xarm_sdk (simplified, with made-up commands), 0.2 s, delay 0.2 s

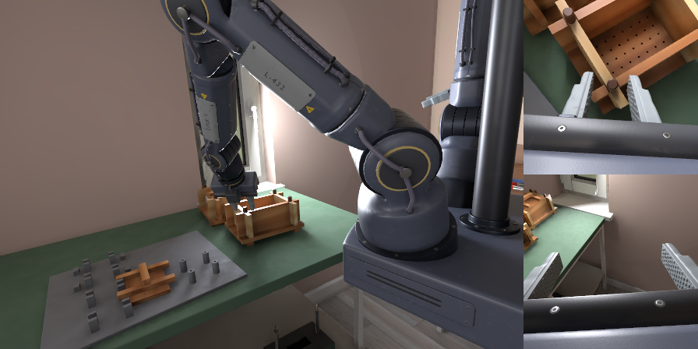R 233 -409 344, 91 21 -36, 25 -96 8, 110. L 470 199 112, 38 -46 -80, -77 -63 0, 37. Base. Camera -144 626 376, 75 -61 -24, -64 -76 -8
right.set_servo_cartesian([233.1, -408.6, 344.3, 167.6, -68.5, 26.1])
right.set_gripper_position(850)
left.set_servo_cartesian([470.0, 199.5, 111.7, -179.9, -36.4, -50.6])
left.set_gripper_position(287)
base.move(0.0, 0.0, 0.0)

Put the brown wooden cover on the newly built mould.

right.set_servo_cartesian([233.0, -408.6, 344.1, 167.6, -68.6, 26.2])
left.set_servo_cartesian([470.8, 275.9, 116.6, -179.8, -37.0, -41.0])
base.move(-0.1, 0.1, 0.0)
